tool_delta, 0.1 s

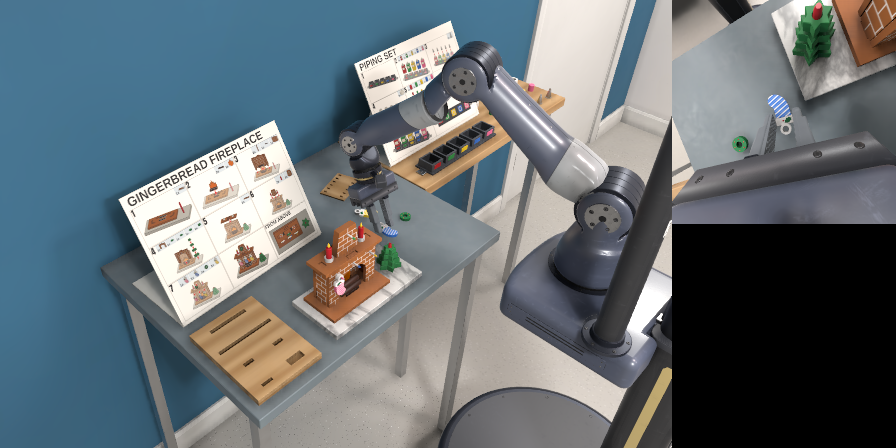R 117 1014 1235, 29 92 -27, -78 7 -62, 26. Base. Camera 1060, 0 63 77, 100 0 0

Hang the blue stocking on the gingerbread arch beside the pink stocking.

R536502471516488509495 B500500500
